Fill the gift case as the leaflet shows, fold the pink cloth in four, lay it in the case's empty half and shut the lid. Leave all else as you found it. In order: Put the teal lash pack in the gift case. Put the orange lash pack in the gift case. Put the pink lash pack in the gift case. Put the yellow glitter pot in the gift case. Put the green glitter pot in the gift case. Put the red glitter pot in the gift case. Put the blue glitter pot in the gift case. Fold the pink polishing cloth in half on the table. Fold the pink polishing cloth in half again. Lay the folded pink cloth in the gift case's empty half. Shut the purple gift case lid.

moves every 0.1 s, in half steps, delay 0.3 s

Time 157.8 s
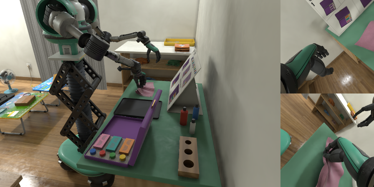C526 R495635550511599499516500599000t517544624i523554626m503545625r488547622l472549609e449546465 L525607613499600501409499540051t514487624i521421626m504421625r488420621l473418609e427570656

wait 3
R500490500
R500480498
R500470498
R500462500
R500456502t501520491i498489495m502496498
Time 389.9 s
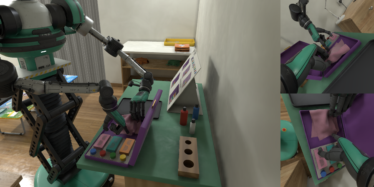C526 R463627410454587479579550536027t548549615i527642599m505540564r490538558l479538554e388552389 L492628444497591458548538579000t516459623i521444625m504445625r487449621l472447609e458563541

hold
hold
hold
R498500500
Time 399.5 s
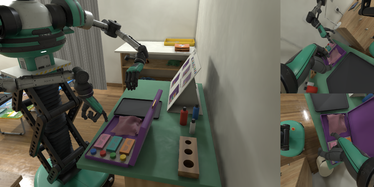C526 R440616416455587479579550536026t548549615i532638601m505540564r490538558l479538554e370551377 L487602476499592462549533580027t515474625i521433626m504433626r487432622l472430609e454540576

R512526498
R506520499
R502518500
R500518500
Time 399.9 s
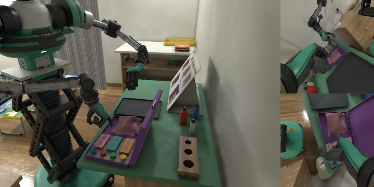C526 R445623415455587480579549537026t548549615i532638601m505540564r490538558l479538554e373553380 L487602476499593462549533580027t515474625i521433626m504433626r487432622l472430609e454540576

R500518500
R500516500
R500510500
R500504500
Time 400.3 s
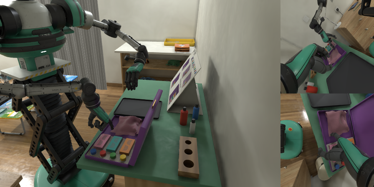C526 R445627415456587480579549536026t548549615i532638601m505540564r490538558l479538554e373555381 L487602476499593462549533580027t515474625i521433626m504433626r487432622l472430609e454540576

hold
hold
hold
R498500500
R498502500
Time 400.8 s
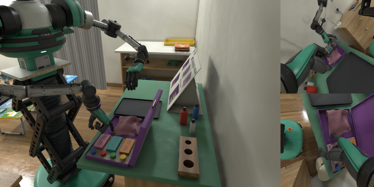C526 R445628415456587480579549536026t548549615i532638601m505540564r490538558l479538554e374555381 L487602476499593462549533580027t515474625i521433626m504433626r487432622l472430609e454540576

R498504500
R496506498
R496506498
R496506499
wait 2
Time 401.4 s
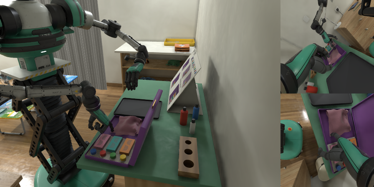C526 R445629415456588480580548537026t548549615i533639600m505540564r490538558l479538554e373556381 L487602476499593462549533580027t515474625i521433626m504433626r487432622l472430609e454540576

hold
R498504500
hold
hold
R500504498
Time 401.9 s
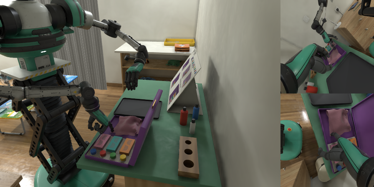C526 R445630415457588481580547537026t548549615i532639600m505540564r490538558l479538554e372556381 L487602476499593462549533580027t515474625i521433626m504433626r487432622l472430609e454540576

R504504497
R507504495
R509504495i498500500
R511504493
R513504494i497501499
R513504492
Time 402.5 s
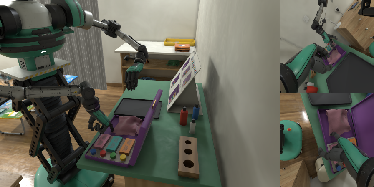C526 R446630415457588481580547537025t548549615i535638601m505540564r490538558l479538554e373556382 L487602476499593462549533580027t515474625i521433626m504433626r487432622l472430609e454540576

R513504492
R513504492
R513504492
hold
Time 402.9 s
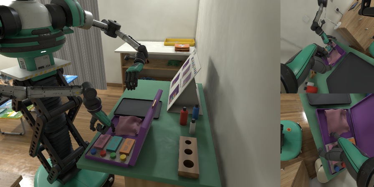C526 R448630414457588481580547538025t548549615i536637601m505540564r490538558l479538554e375556382 L487602476499593462549533580027t515474625i521433626m504433626r487432622l472430609e454540576

hold
hold
R498490500
R494476501496502503500
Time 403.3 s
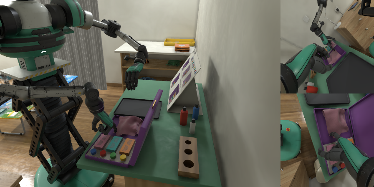C526 R450630413457588481579547538025t548549615i537637601m505540564r490538558l479538554e376556383 L487602476499592462549533580027t515474625i521433626m504433626r487432622l472430609e454540576

R492466503
R489462505498502504500
R491452505500508502500
R493440505500516502500
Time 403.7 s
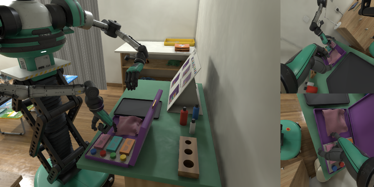C526 R449626413456587479579549537026t548549615i532638600m505540564r490538558l479538554e375554382 L487602476499593462549533580027t515474625i521433626m504433626r487432622l472430609e454540576

R494428503500520502500
R496422503500520500500
R496428503500518500500e500474486
R496444503500516502500e503478490
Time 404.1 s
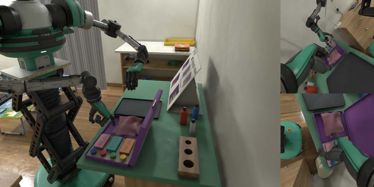C526 R447615414453587483581550530026t548549615i532638600m505540564r490538558l479538554e374551379 L487602476499593462549533580027t515474625i521433626m504433626r487432622l472430609e454540576

R498468502
R500490500
hold
hold
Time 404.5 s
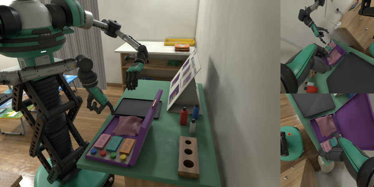C526 R446601415452587489585549519026t548549615i532638600m505540564r490538558l479538554e374547376 L487602476499593462549533580027t515474625i521433626m504433626r487432622l472430609e454540576

R525482497501504494500t490485507i496485513m500498517r500497516l502496512
R553462495502508488500t473466510i489448525m499524554r498518553l500505539
R580444492502510482500t475468507i490451521m498546556r496547559l494537552
R598432488503512478500t484476502m499545535r498548538l496553537
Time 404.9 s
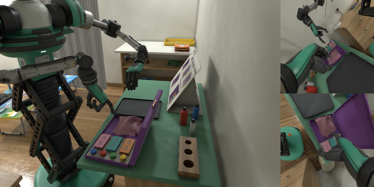C526 R447601415452587489585550519026t548548615i532638601m505540565r490537559l479537555e375546377 L487602476499593462549533580027t515474625i521433626m504433626r487432622l472430609e454540576

R608426488501514476500t490489499i499489501l496540512
R613430486501514474500r500510501l497516500
R615440483503514474500t495498500l499506499
R619450481503514474500t498499500e557470540
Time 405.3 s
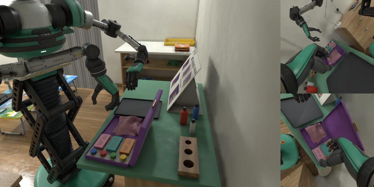C526 R466588413463593494592537512057t521512625i521587625m504582625r487579621l474577610e385542381 L487602476499593462549533580027t515474625i521433626m504433626r487432622l472430609e454540576

R624462480502514472500e559466546
R620476479501514474500
R599490480501512478500
R574504485500508482500
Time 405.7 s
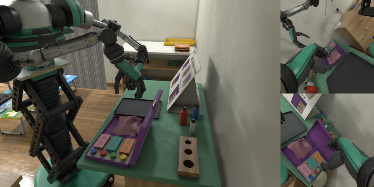C526 R492576410480598500598520503060t515509624i521584625m504584625r487585622l473587609e398535390 L487602476499593462549533580027t515474625i521433626m504433626r487432622l472430609e454540576

R549518492
R529528496499502496500
R512520498
hold
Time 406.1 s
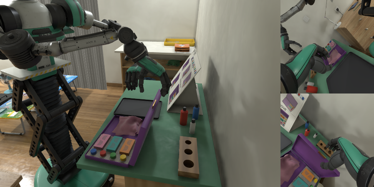C526 R512575407494600502600507496060t515509624i521584625m504584625r487585622l472587609e407531402 L487602476499593462549533580027t515474625i521433626m504433626r487432622l472430609e454540576

hold
hold
R494522503
R489542509
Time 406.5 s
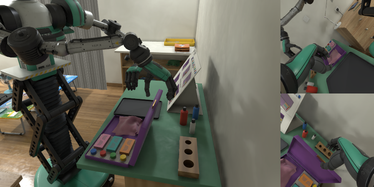C526 R515578406494600502600506496060t515509624i521584625m504584625r487585622l472587609e409531404 L487602476499593462549533580027t515474625i521433626m504433626r487432622l472430609e454540576

R483554508500500498500
R479552507
R467534508499500496500
R454508514497500492500e449532443
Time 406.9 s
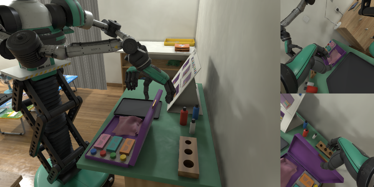C526 R513584407495600501600505496060t515509624i521584625m504584625r487585622l472587609e406536402 L487602476499593462549533580027t515474625i521433626m504433626r487432622l472430609e454540576

R439496518496500487500e436528433
R428496523496500487500
R422498526496500485500
R418504526494500481500
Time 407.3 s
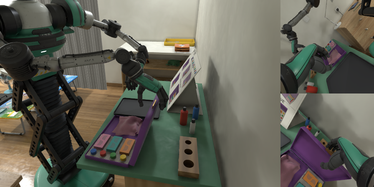C526 R505590410500600500600500495060t515509624i521584625m504584625r487585622l472587609e396543391 L487602476499593462549533580027t515474625i521433626m504433626r487432622l472430609e454540576

R418510526493500479500 L500500500
R418518526493500479500
R420530526493500477500
R424542525493500477500
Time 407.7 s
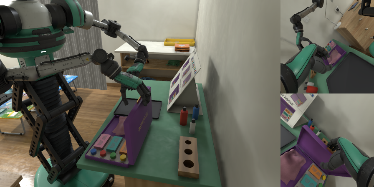C526 R489590415514599495599486496060t515509624i521584625m504584625r487585622l472587609e378551381 L487602476499592462549533580027t515474625i521433626m504433626r487432622l472430609e454540576

R430554523493500477500e421536500
R437560520493500477500
R445566517491500477500
R454570514491500479500
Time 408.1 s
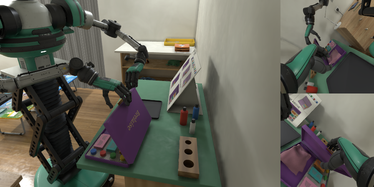C526 R472597420531594490595468497060t515509624i521584625m504584625r487585622l472587609e360559379 L487602476499592462549533580027t515474625i521433626m504433626r487432622l472430609e454540576

R462570511492500481500
R471566508494500481500e458532531
R477560507494500483500e468528530
R481554506494500485500e474526529
